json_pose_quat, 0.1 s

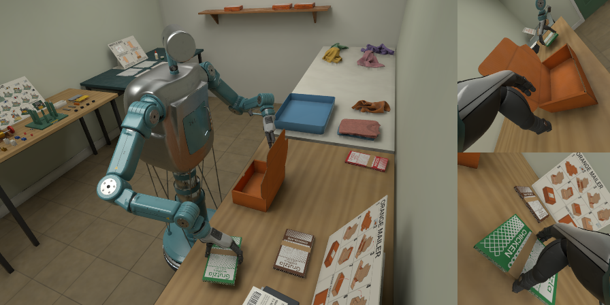R 454 -453 809, -3 -7 -100, 97 24 -5, 96, tips 15 -10 123, 21 109 122, 4 109 123. L 446 138 917, 19 -10 -98, -41 90 -17, 74, tips 15 -2 125, 21 -91 125, 4 -91 125. Base. Camera 824 -1011 1686, -39 74 -55, 91 41 -9
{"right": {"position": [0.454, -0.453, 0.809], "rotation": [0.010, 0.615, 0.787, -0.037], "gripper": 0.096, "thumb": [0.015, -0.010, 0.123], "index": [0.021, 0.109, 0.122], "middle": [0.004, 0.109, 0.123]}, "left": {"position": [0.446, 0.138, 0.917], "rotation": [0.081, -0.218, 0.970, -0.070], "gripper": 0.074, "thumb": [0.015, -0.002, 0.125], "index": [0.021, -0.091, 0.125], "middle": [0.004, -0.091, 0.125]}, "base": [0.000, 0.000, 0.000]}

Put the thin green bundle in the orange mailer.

{"right": {"position": [0.449, -0.451, 0.814], "rotation": [0.010, 0.620, 0.783, -0.037], "gripper": 0.088, "thumb": [0.017, 0.026, 0.125], "index": [0.020, 0.084, 0.127], "middle": [0.004, 0.099, 0.124]}, "left": {"thumb": [0.016, -0.002, 0.125]}}
